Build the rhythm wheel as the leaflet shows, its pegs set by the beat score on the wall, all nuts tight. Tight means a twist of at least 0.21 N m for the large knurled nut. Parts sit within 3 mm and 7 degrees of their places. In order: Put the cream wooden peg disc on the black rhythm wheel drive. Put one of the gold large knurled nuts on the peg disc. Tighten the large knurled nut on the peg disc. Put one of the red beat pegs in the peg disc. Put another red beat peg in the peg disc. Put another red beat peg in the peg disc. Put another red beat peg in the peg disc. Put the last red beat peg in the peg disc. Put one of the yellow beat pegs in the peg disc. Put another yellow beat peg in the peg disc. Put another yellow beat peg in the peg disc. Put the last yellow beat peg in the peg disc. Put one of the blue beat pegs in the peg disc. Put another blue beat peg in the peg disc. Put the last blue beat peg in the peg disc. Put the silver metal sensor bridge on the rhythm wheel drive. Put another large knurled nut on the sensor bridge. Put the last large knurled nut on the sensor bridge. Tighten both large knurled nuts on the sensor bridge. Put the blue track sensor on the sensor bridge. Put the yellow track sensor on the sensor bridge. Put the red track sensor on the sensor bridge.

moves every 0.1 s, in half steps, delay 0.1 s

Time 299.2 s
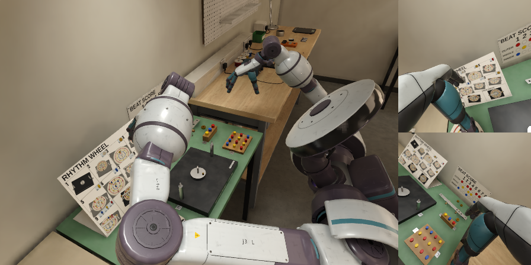C536 R552660552499600500403499524119t521486652i530630654m506630655e660682538 L454650441500600500597500477119t522514652i530370654m506370654e471616321

hold
R500496500 L500496500e495512504
R500484500e485502504 L500484500e490526511
R500470500e476498506 L502470499e487528516
R500456500e475486507 L500456500e489518520
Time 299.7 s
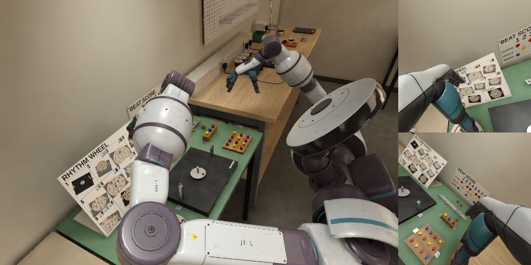C536 R552658552499600500403499524119t521486652i530630654m506630655e659682538 L454647441500600500597500477119t522514652i530370654m506370654e470619322

R499448498500500500500e475472508 L502446499e492508521
R499444498e475468508 L502444499e496502521
R500446500e481466506 L500446500e497494519
R500450500500500500500e485464504 L500450500499500503500e501486517
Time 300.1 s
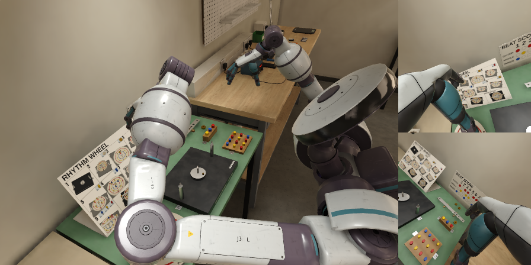C536 R552647552499600500403499524119t521486652i530630654m506630655e654678540 L454636440500600500597500477119t522514652i530370654m506370654e468621326

R500454500e488464503 L500454500e502484514
R500456500e490464502 L501456502e501482513
R500454500e490464502 L500454500e504482514
R500450500e486462504 L500450500500500500500e504482515
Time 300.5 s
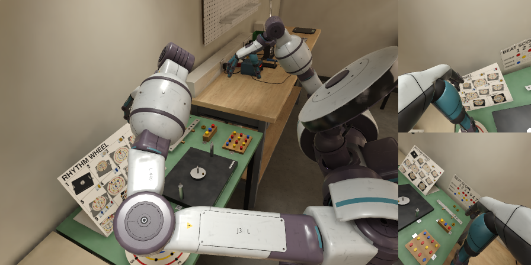C536 R552637552499600500403499524119t521486652i530630654m506630655e651670541 L454626441499600500597501477119t522514652i530370654m506370654e468618329

R499454498e488464503 L500454500e504484514
R497458499e488466503 L500460500e504488515
R498462501e487470501 L500464500e503494518
R498468501e487474499 L498470501e506502519
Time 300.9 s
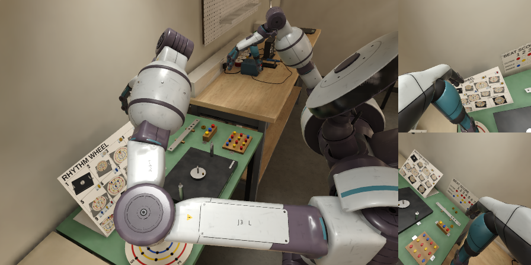C536 R552628552499600500403499524119t521486652i530630654m506630655e649663541 L454617440500600500597500477119t522514652i530370654m506370654e469614332

R498482501e489486496 L496486502499500498500e506514519
Re490498498 L498502501e505522517
L498506501e500518511
hold
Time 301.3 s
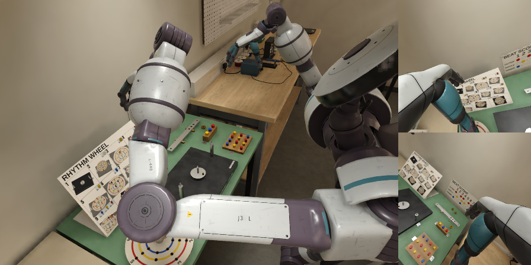C536 R552625552499600500403499524119t521486652i530630654m506630655e646660541 L454615441501600500597499477119t522514652i530370654m506370654e470617335

hold
L502496499
B499499497
B493493485
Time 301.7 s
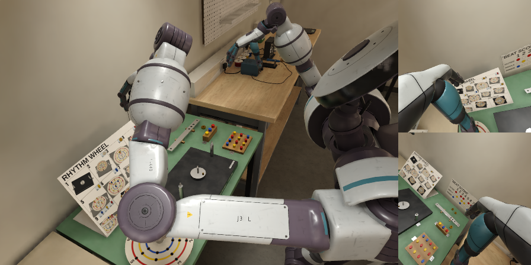C536 R552624552499600500403499524119t521486652i530630654m506630655e646660541 L454615441500600500597500477119t522514652i530370654m506370654e470618336

R501500502499500498500 B484485467
B475477449
B470473438
B468471436
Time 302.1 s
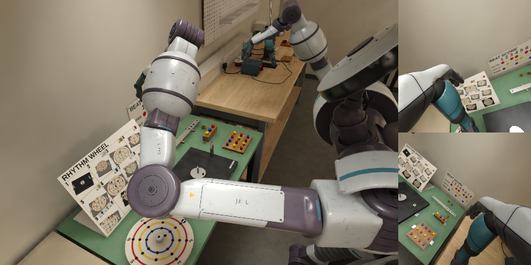C536 R577624562501600500406500534119t521486652i530630654m506630655e666659542 L468615461501600500594499467119t521514652i530370654m506370654e474618351

B471474443
B479481457
B489490476
hold
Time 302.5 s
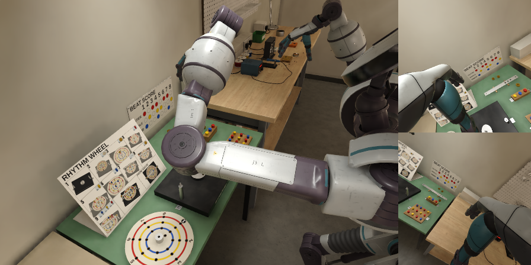C536 R622625574498600500412499547119t521486652i530630654m506630655e706660539 L499614491499600499589500454119t522514652i530370654m506370654e486617383

hold
hold
hold
hold
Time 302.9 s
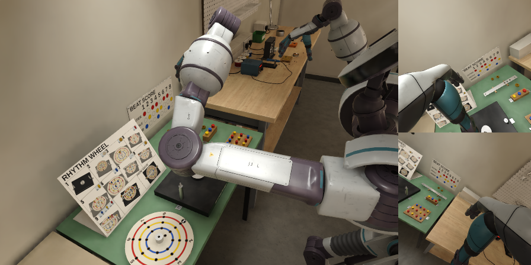C536 R619624573500600500412500548119t521486652i530630654m506630654e709660539 L496615490501600500589499453119t521514652i530370654m506370654e486618385

hold
R500500500
hold
hold
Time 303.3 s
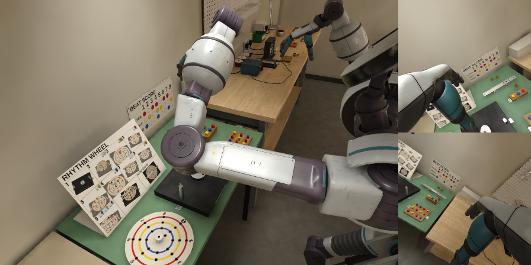C536 R621625574499600500412499548119t521486652i530630654m506630655e709659539 L498614490500600500588500453119t522514652i530370654m506370654e487617385

hold
hold
Li501500500
Li502500500m501500500
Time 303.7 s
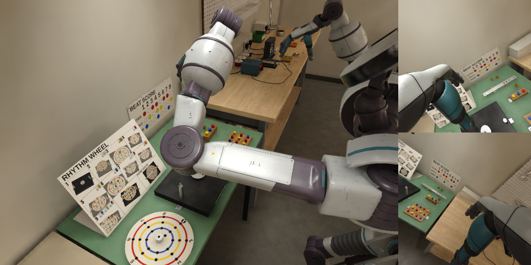C536 R621625574500600500412500548119t521486652i530630654m506630655e709659539 L497614490500600500588500453119t522514652i530370654m506370654e487618385

Li503500500m502500500
Lm503500500
Li502500500
hold
hold
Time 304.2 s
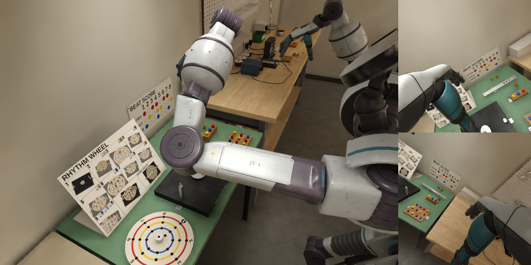C536 R620625574500600500412500548119t521486652i530630654m506630655e709659539 L497614490500600500588500453119t521514652i533371654m509370654e487618385

hold
L498506494t500498501i500505501m500502500e496494486
L494512487t500495501i500508501m500506500e493490473
L489520474t500492501i500511500m500509500e487488455
L485530465t500489501i500510500m500510500e484484437
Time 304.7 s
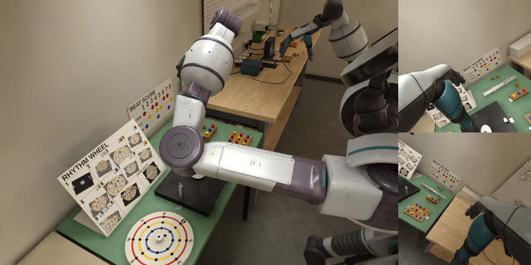C536 R621625574499600500412499548119t521486652i530630654m506630654e709659539 L497616489500600500589500453118t522512652i534376655m509372654e486616382

L478544449t500488501i500510500m500511500e480476408
L473554438i500510500m500511500e482462388
L468564427i500511500m500511500e485480384
L466568421t500499498i500511500m500511500e489510389
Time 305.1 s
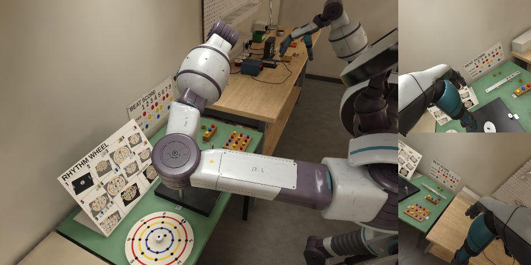C536 R620625574499600500412499548119t521486652i530630654m506630655e709660539 L493624480500600500588500453090t522498655i534389655m509385654e482611366

L466574421t500496499i500511500m500511500
L466572421t500492499i500511500m500511500
L466576421t499490500i500511500m500511500
L465572419t499489500i500505500m500511500e507544401
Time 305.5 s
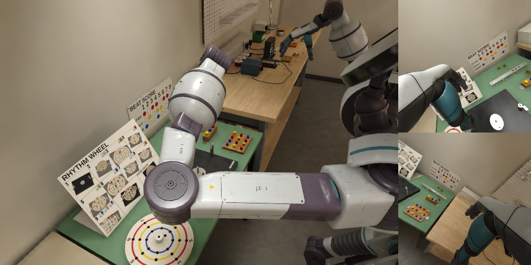C536 R620625574499600500412499548119t521486652i530630654m506630655e709660539 L486639464500600500588500453072t522493653i534403655m509399654e481617344

L465574419500500500500t500489500i500505500m500505500e513540399
L466572421t500489500m500505500e517538399
L466574421t500490500e522544405
L466574421t500495499i500504499m500505499e528550408
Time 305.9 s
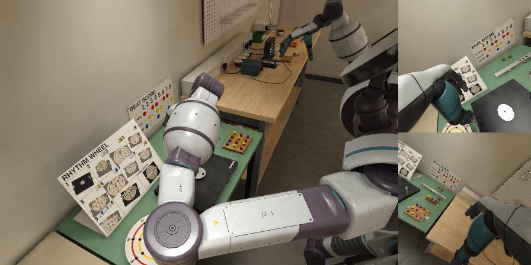C536 R621624573499600500412499548119t521486652i530630654m506630655e709660539 L479654447500600500588500453051t521480653i533410655m509408654e483626324

L466574421t500501500i501500500m500501500
L466572421t500499500i500499500
L466576421t500494500i500501500m500502500
L466576421t501483497i499507499m500507498
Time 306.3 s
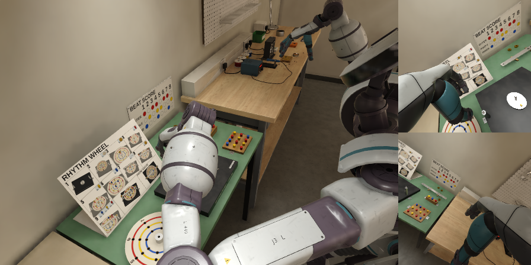C536 R620625574499600500412499548119t521486652i530630654m506630655e709660539 L472669431500600500588500453045t521477653i534411654m509412654e490635305

L466576421t500499500i500499500m500499500
L467574423e546508419
L467574423i500495501e546502424
L467574423e547502427
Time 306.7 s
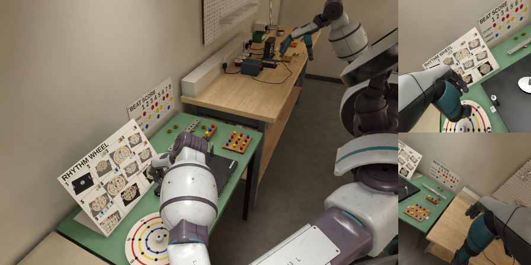C536 R620625574499600500412499548119t521486652i530630654m506630655e709660539 L466684415500600500588500453037t521470653i534412654m509413654e499639287

L469578424t500501500e547502432
L468576427
L471574432
L474566439
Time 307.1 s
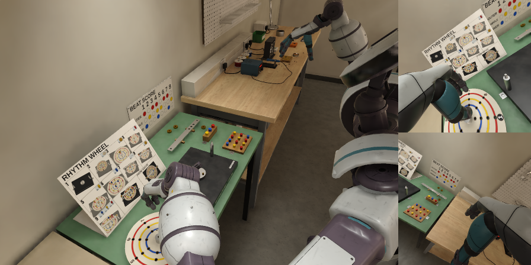C536 R621625573499600500412499548119t521486652i530630654m506630655e709660539 L459700400500600500588500453042t521473653i533410655m509411654e508639274

L480554454501500502500
L486544467
L493530483
L497520493
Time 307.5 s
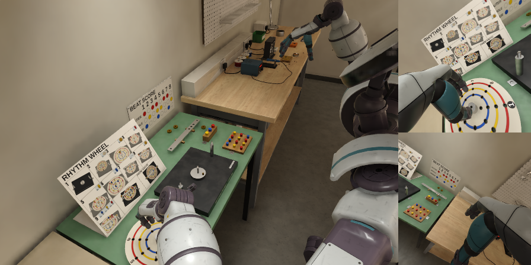C536 R620624573499600500412499548119t521486652i530630654m506630655e709660539 L455712390500600500588500453042t521473653i533410655m509411654e513640268

hold
L500504500
hold
hold
hold
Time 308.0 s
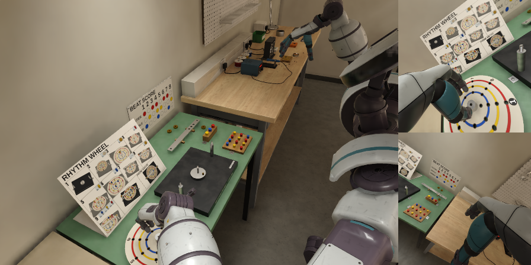C536 R620624574500600500412500548119t521486652i530630654m506630655e709659539 L455714389500600500588500453042t521473653i533410655m509411654e514640267

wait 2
L504516498
L509536496
L509550496
L506548498
L502536499
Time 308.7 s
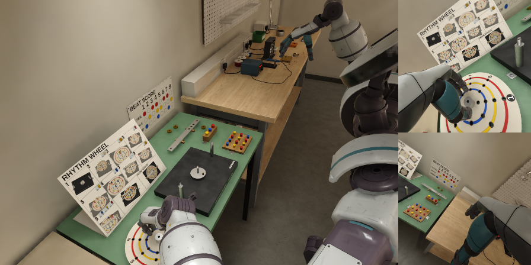C536 R621625574499600500412500548119t521486652i530630654m506630655e709659539 L456720388500600500588500453042t521473653i533410655m509411654e514642267

L502522499
hold
L500502500
hold
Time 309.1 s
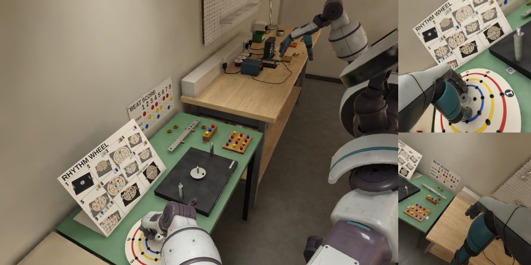C536 R620624574499600500412500548119t521486652i530630654m506630655e709659539 L456725388500600500588500453042t521473653i533410655m509411654e514644268

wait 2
Lt500497500i500504500m500503500
Lt500495500i500506500m500504500
Li500506500m500505500
Lt500496500i500506500m500504500
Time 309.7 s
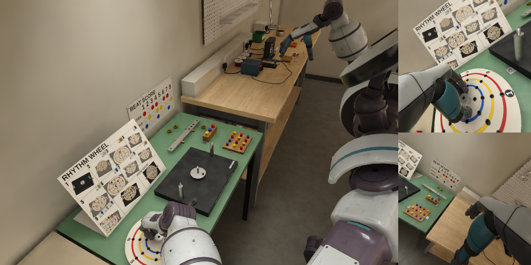C536 R620624574500600500412500548119t521486652i530630654m506630655e709659539 L456725388500600500588500453037t521471653i533414655m509413654e514644268

Lt500497500i500506500m500504500
Lt500497500i500506500m500504500
Lt500497500i500501499m500504500
Lt500496500i500500499m500505500
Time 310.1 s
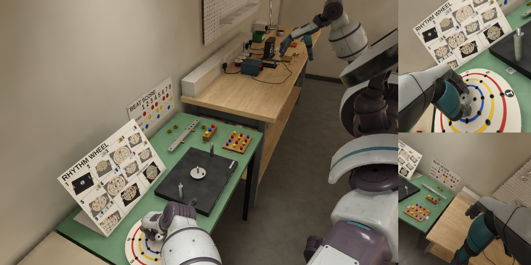C536 R620625574500600500412500548119t521486652i530630654m506630655e709659539 L456725388500600500588500453028t522467653i534420655m509418654e514644268

Lt500496500m500505500
Lt500496500m500499500
Lt500501500i500499500m500501499
Lt501490497i499505499m500506497
Lt501481494i499509498m500511496
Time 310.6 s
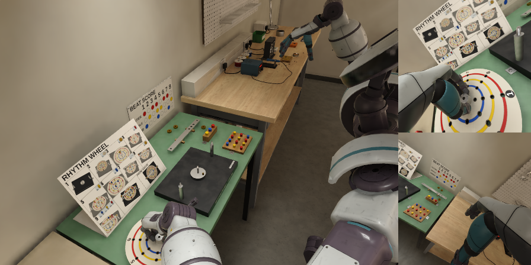C536 R620624574500600500412500548119t521486652i530630654m506630655e709659539 L456725388500600500588500453023t522464653i534419654m509420654e514644268

Lt501482495
L500496500t501481494i499509497m499510496
L500494500
L501486502t501480494m499511496
L501478502t502477493i498510497m500512496
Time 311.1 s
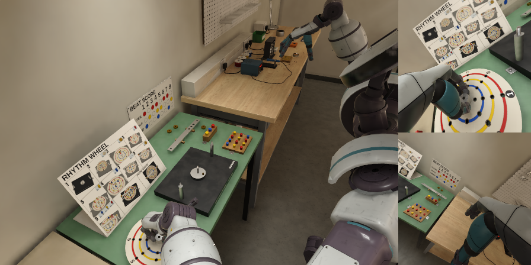C536 R620625574500600500412500548119t521486652i530630654m506630655e709659539 L456725388500600500588500453018t522461652i534422654m508423654e514644268

L501464502t502475491i498512496m500513495e498480496
L501446502500502500500t503472490i498514496m500514494
L502428506500508500500
L507420510500514500500
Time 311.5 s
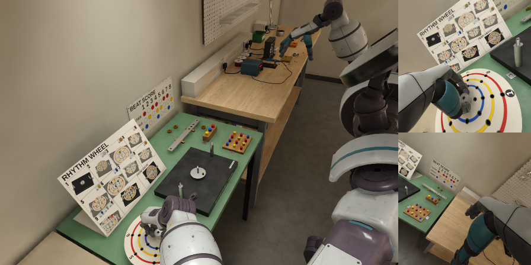C536 R620624574500600500412500548119t521486652i530630654m506630655e709659539 L456717388500600500588500452017t522460653i534422654m508423654e514641267

L512412523500522500500
L518410538499530498500
L525412552499534498500
L530418565500536500500
